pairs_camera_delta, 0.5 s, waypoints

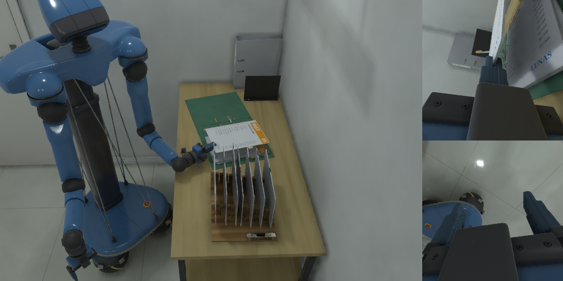R -533 547 1537, -1 74 67, -67 49 -55, 94. L 11 25 1898, 75 -43 50, 1 77 64, 2. Base. Camera 2155, 1 -74 -67

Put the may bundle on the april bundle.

L: position x=-1 y=+18 z=+17 rotation rx=-6.9 ry=+1.5 rz=-2.5 grip=-2 | base forward=+0 left=+0 turn_left=+0.0
